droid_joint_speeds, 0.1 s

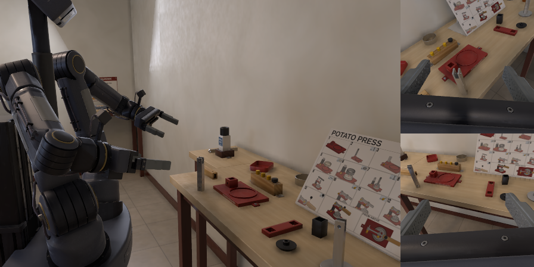R joints 59 -44 -4 142 60 88 63, 257 -207 276, 77 58 -27, 61 -79 3, 110. L joints 65 -29 1 131 63 76 47, 310 310 262, 84 -39 -37, -50 -83 -25, 107. Torso joints 521. Base. Camera 293 -1013 500, 10 98 -20, 99 -11 -2

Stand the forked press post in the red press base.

[0.00, 0.00, 0.00, 0.00, 0.00, 0.00, 0.00, 0.00, -0.03, 0.61, 0.65, -0.12, -0.08, -0.85, 0.44, 0.39, 0.000, 0.000, 0.000, 0.00]
